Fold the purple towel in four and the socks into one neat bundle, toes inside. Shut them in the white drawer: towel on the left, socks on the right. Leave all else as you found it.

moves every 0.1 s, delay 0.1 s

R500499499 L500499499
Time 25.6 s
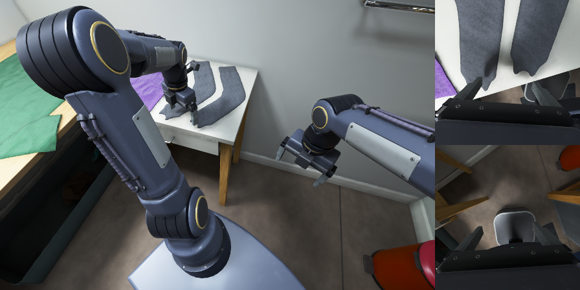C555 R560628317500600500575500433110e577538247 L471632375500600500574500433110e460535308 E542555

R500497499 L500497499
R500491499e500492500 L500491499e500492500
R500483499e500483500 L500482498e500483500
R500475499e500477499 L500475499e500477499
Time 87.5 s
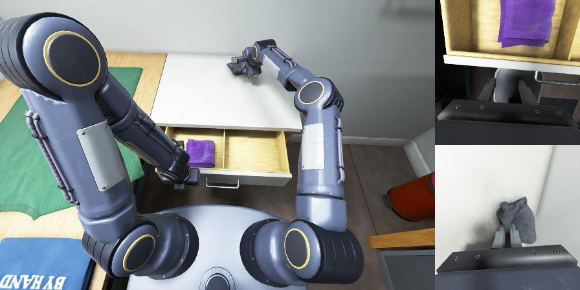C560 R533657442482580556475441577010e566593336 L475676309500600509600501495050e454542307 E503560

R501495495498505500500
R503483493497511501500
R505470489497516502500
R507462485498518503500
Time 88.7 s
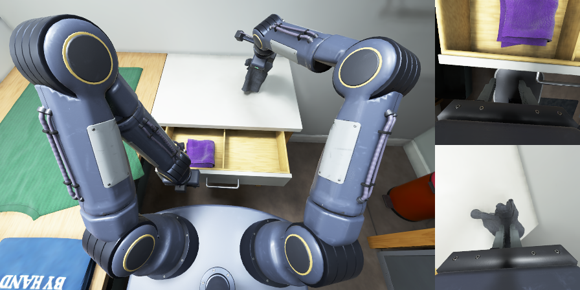C560 R544627410512586550541450576009e566550311 L475676309500600510600500495050e454542307 E503560

R509498442497526505500
R508500442496526505500
R507500441496526505500
R507501442496526505500
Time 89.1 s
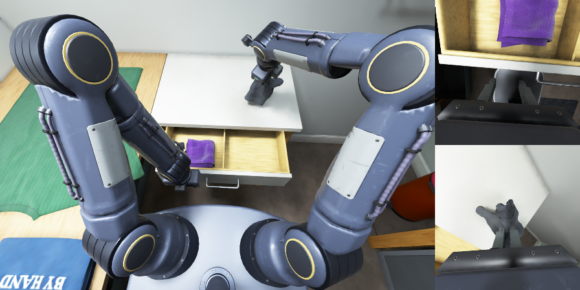C560 R548627387523589540568456558009e566540298 L475676309500600510600500495050e454542307 E503560

R507502443497525504500
R506505442496526504500
R504514445496526505500
R503525451497526505500
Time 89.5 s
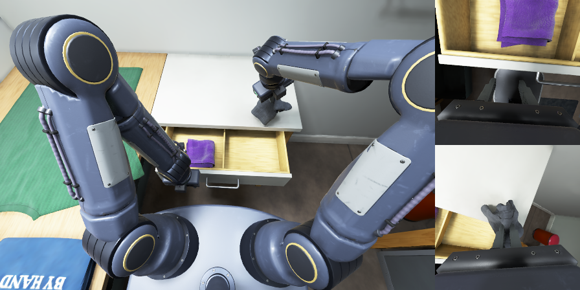C560 R551628364530592527587463532009e567535288 L475676309500600510600500495050e454542307 E503560

R501536457497526504500
R499543462497525504500
R499547470498519503500
R499549478499513501500
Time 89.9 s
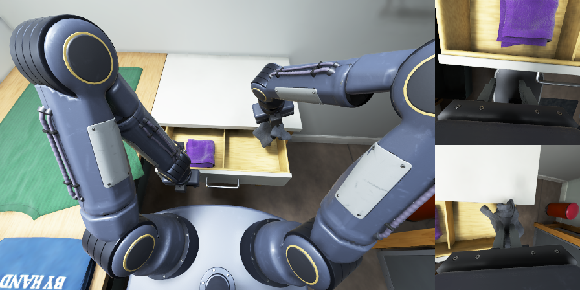C560 R552644347531594512595468502009e563536292 L475676309500600510600500495050e454542307 E503560

R496550488499507499500e480517534
R492552495500504498500
R483549499500502497500
R474543500501501497500
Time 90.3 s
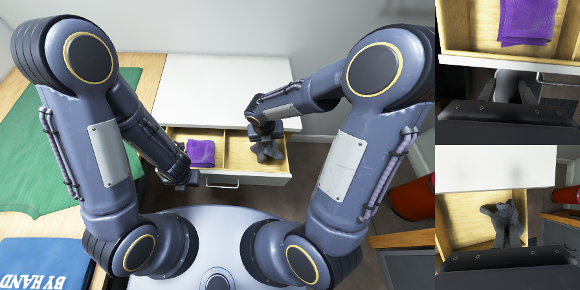C560 R550665343534594508594466494009e551545306 L475676309500600510600501495050e454543308 E503560

R470534501501501497500
R470528501
R472521501500500499500
R476516500500500499500
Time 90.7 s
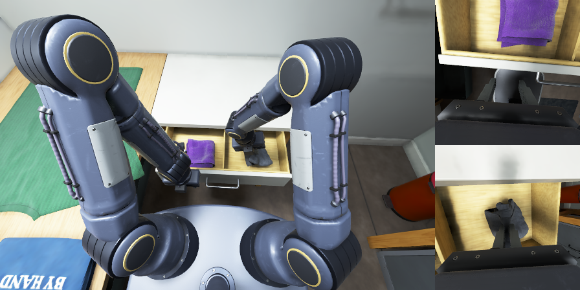C560 R538679343538592508593463494009e537555314 L475676309500600510600500495050e454543307 E503560

R480512500500501498500
R485508500
R492505500
R497502500
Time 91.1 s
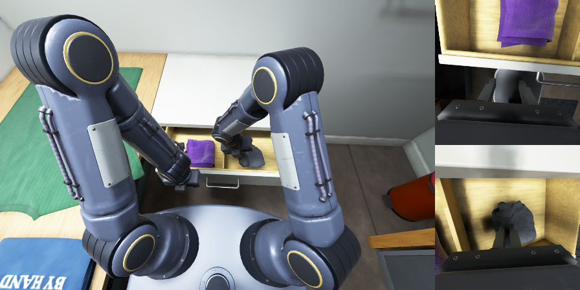C560 R530684344540591507592460494009e531560316 L475676309500600510600500495050e454543307 E503560

hold
R500500499
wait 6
R498500499501500501540
R495500499501500501540
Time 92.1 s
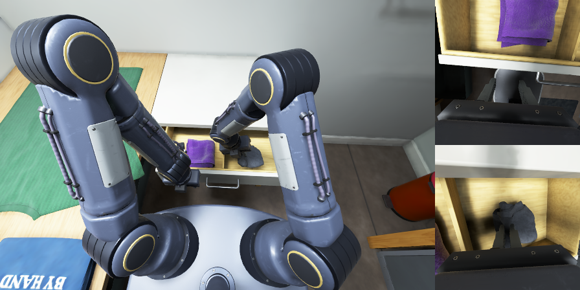C560 R530684344540591508592460494009e530560316 L475676309500600510600500495050e454543308 E503560

R491499499500501501540
R489499500500501501534
R489496500 L501500500
R491492500
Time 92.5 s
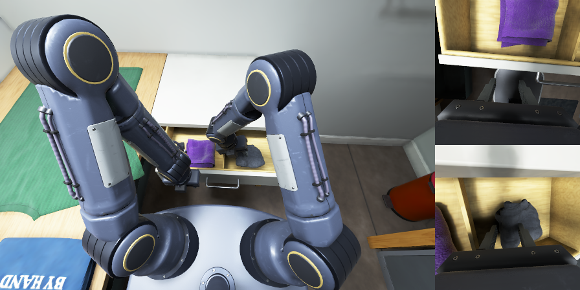C560 R525684344539592508592461494049e529560316 L475676309500600510600500495050e454543308 E503560

R495485500500500501500 L500500499
R498478500500500503500
R503468498500500505500
R507461496501500506500
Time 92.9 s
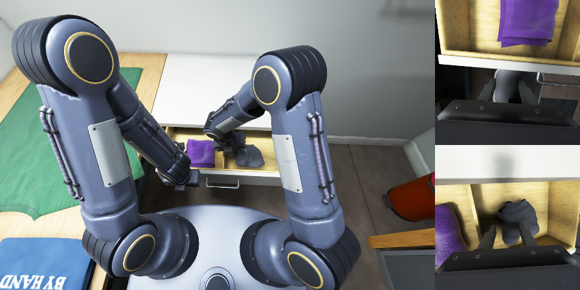C560 R524675344536593508593464494050e534554312 L475676309500600510600500495050e454543308 E503560

R512458494501499507500e540471478
R516459492500499507500
R520460491500500507500
R520464490500500506500
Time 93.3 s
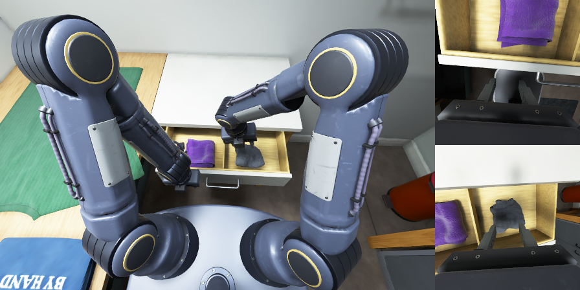C560 R530658341526596509596474494050e551542301 L475676309500600510600500495050e454543308 E503560

R518470491500500505500
R514477494500500504500
R508487496
hold
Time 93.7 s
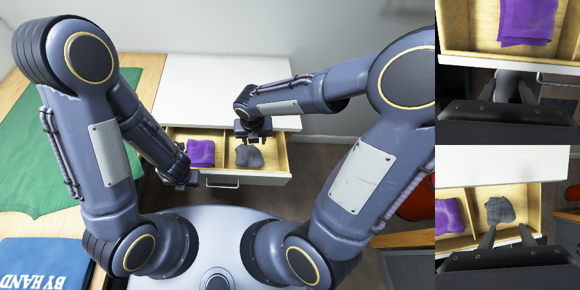C560 R536648339520597509598480494050e562536292 L475676309500600510600500495050e454543308 E503560

hold
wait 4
R500500500
hold
R500500499
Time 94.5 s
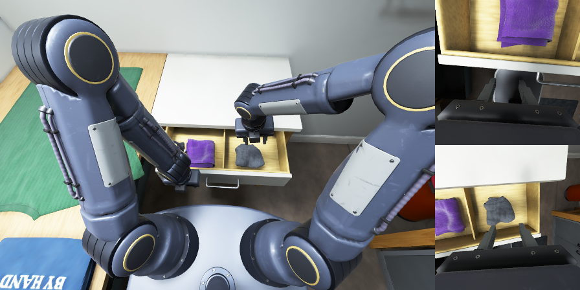C560 R536649339521597509598480494050e561537292 L475676309500600510600500495050e454543308 E503560

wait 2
L501500507501500500500
L501500516503500500500
L501500525504500500500
L501500530505500499500
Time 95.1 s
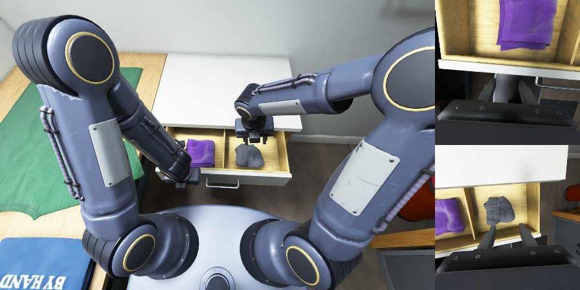C560 R536649339521597509598480494050e561537292 L475677313500599512600501495050e454543308 E503560

L502500536505500499500
L502500542506500500500
L502500544507500500500
L502499544507500500500
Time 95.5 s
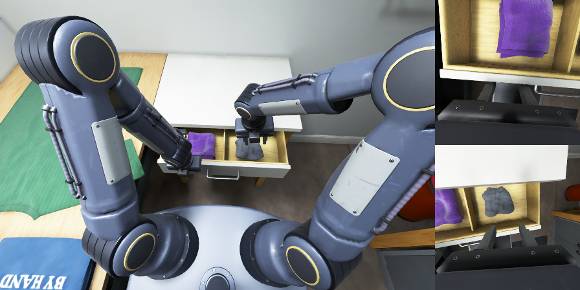C560 R536649339521597509598480494050e561537292 L476677329501598519600500495050e453545311 E503560

L503499543507500500500
L503499544507500499500e505507508
L503499543507500499500
L502499541507500500500
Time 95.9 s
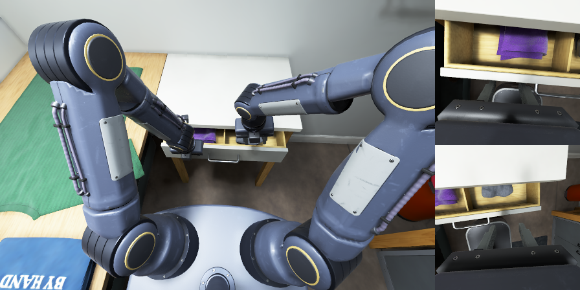C560 R536649339521597509598480494050e561537292 L476677347501596528600500495050e455548314 E503560

L502499534506500500500
L501499528505500500500
L501499521
L501499516502500500500
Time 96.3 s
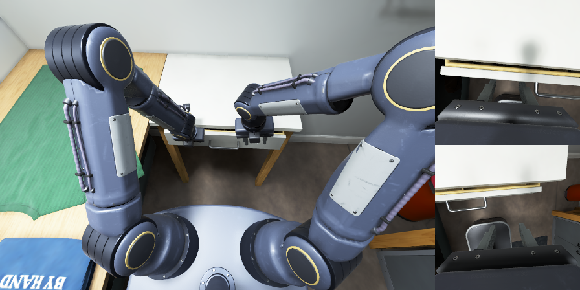C560 R536649339521597509598480494050e561537292 L477677360501594535600500495050e455550317 E503560

L500499509
L500499505
L500499502501500500500
L500499503
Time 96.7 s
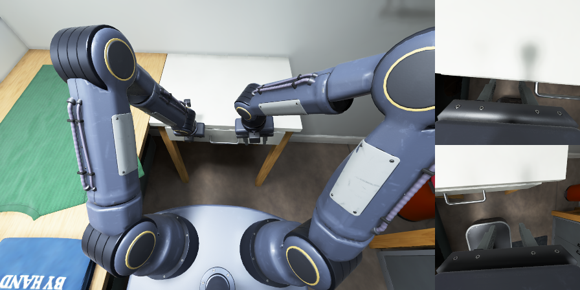C560 R536649339521597509598480494050e561537292 L477677364501593536600500495050e455551318 E503560

L500499503
L500499503
L500499502
L501499502
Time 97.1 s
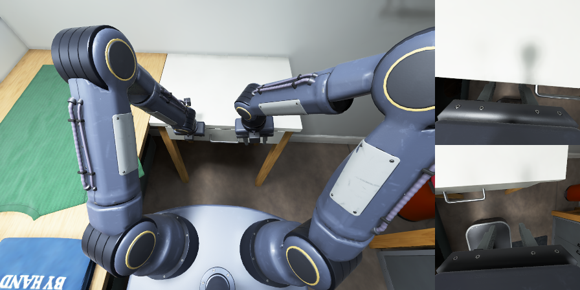C560 R536649339521597509598480494050e561537292 L477677365501593537600500495050e455551318 E503560

L501499503
L501499503
L500499504
hold
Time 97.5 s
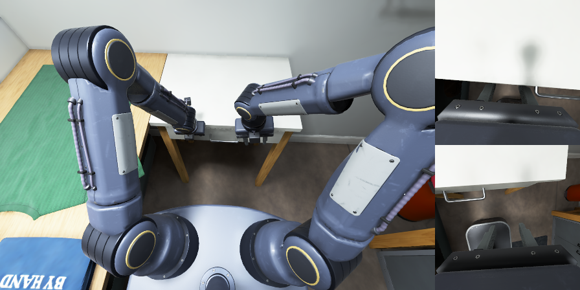C560 R536649339521597509598480494050e561537292 L477677366501593536600501495050e455552319 E503560

hold
L500498492
L499496481
L499491469
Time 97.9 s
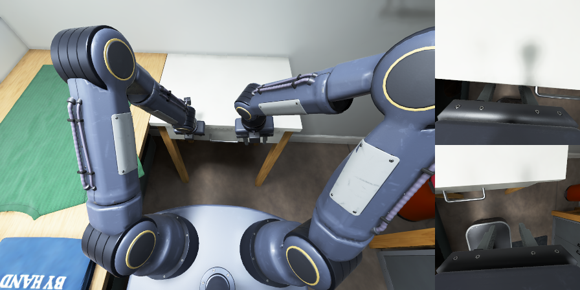C560 R536649339521597509598480494050e561537292 L477677364501593537600500495050e456550317 E503560

L499485467
L499480470
L498476475
L499477480
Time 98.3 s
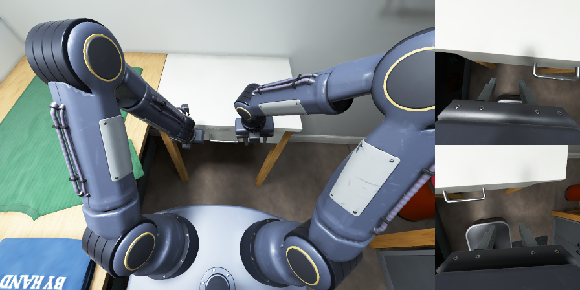C560 R536649339521597509598480494050e561537292 L477670352501593537600500495050e452542307 E503560

L499482485
L500490492
hold
hold
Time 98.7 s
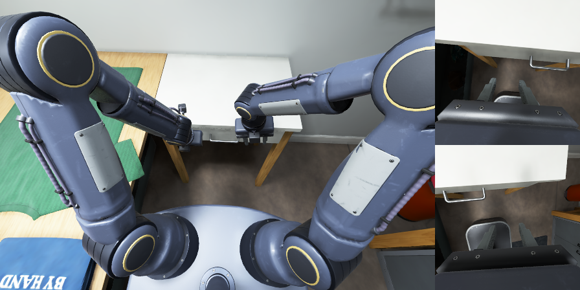C560 R536649339521597509598480494050e561537292 L476664347501593537600500495050e450539302 E503560

L500500499
hold
hold
hold
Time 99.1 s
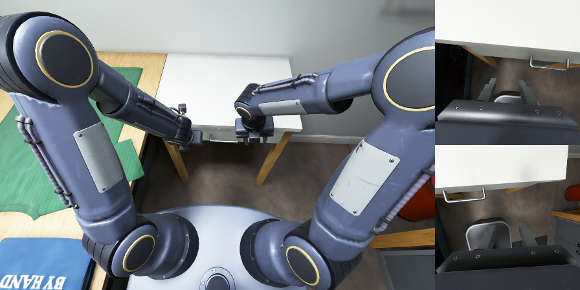C560 R536649339521597509598480494050e561537292 L476664347501593537600500495050e450539302 E503560

hold
hold
hold
hold
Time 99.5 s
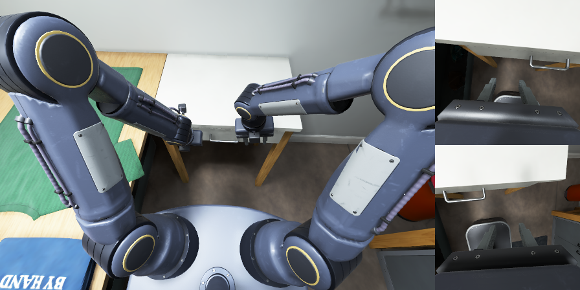C560 R536649339521597509598480494050e561537292 L476664347501593537600500495050e450539302 E503560

done
